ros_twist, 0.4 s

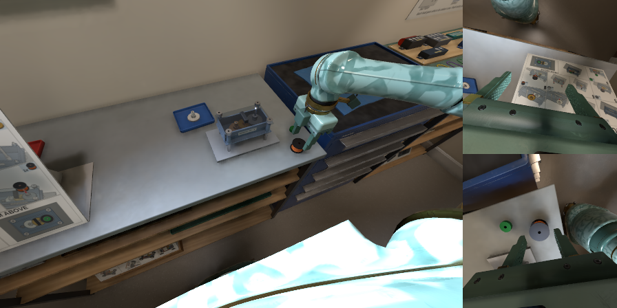R 410 -349 872, 0 0 -100, -100 6 0, 56. L 402 337 1106, 0 -1 -100, 1 100 -1, 110. Base. Head -21 55. Camera 168 -26 1280, 53 -20 -82, -36 -93 0

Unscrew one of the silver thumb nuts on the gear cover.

right_twist: {linear: {x: 0.041, y: 0.138, z: 0.195}, angular: {x: 0.01, y: 0.00, z: -2.11}}
right_gripper: {position: 0.056}
left_twist: {linear: {x: 0.000, y: 0.000, z: 0.000}, angular: {x: 0.00, y: 0.00, z: 0.00}}
left_gripper: {position: 0.110}
cmd_vel: {linear: {x: 0.000, y: 0.000}, angular: {z: 0.000}}
head: {pan: 0.00, tilt: 0.00}
